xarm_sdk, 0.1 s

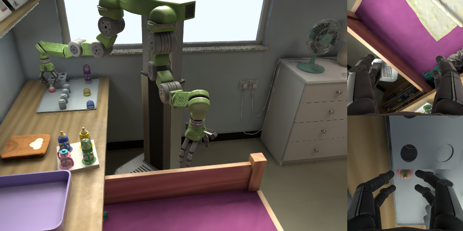R 274 -721 76, 0 0 -100, -81 59 0, 44, tips 18 -30 147, 18 30 147, -18 30 147, -18 -30 147. L 253 568 194, 0 0 -100, 99 13 0, 126, tips 18 74 147, 18 -74 147, -18 -74 147, -18 74 147. Base. Camera 1008 1120 977, -62 -56 -54, -68 73 3
right.set_servo_cartesian([274.0, -720.9, 75.6, 179.9, -0.1, -126.0])
right.set_gripper_position(297)
right.move_thumb(18.4, -30.3, 146.6)
right.move_index(18.4, 29.7, 146.7)
right.move_middle(-18.4, 29.9, 146.6)
right.move_ring(-18.4, -30.3, 146.7)
left.set_servo_cartesian([253.3, 567.7, 194.4, -180.0, -0.1, 97.5])
left.set_gripper_position(850)
left.move_thumb(18.4, 74.0, 146.6)
left.move_index(18.4, -74.1, 146.5)
left.move_middle(-18.4, -74.1, 146.5)
left.move_ring(-18.4, 74.1, 146.5)
base.move(0.0, 0.0, 0.0)

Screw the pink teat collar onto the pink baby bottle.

right.set_servo_cartesian([274.5, -720.3, 54.8, 179.8, -0.1, -126.0])
right.set_gripper_position(296)
right.move_thumb(18.4, -30.4, 146.6)
right.move_index(18.4, 29.3, 146.2)
right.move_middle(-18.4, 29.6, 146.7)
right.move_ring(-18.4, -30.5, 146.8)
left.set_servo_cartesian([253.3, 567.6, 194.5, -180.0, -0.1, 97.5])
